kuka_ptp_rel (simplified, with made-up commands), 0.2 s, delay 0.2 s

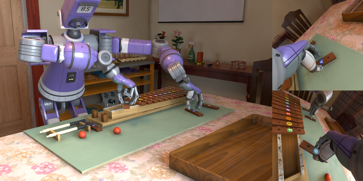R joints 126 21 -100 106 69 -48 36, 483 96 111, 0 0 -100, 53 85 0, 23, tips 15 27 124, 23 65 125, 7 65 126, -11 44 55. L joints 118 62 -102 88 53 -88 115, 540 461 43, 0 0 -100, -13 -99 0, 35, tips 15 -22 124, 24 -72 125, 6 -72 125, -10 -40 66. Torso joints 329. Base. Camera 1517 -529 448, -82 53 -23, 55 84 0

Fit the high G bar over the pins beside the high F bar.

R: PTP_REL {A1 -0.03, A2 -2.15, A3 0.62, A4 -0.69, A5 5.50, A6 0.96, A7 -9.20}
R: GRIP(8.9)
L: GRIP(35.2)
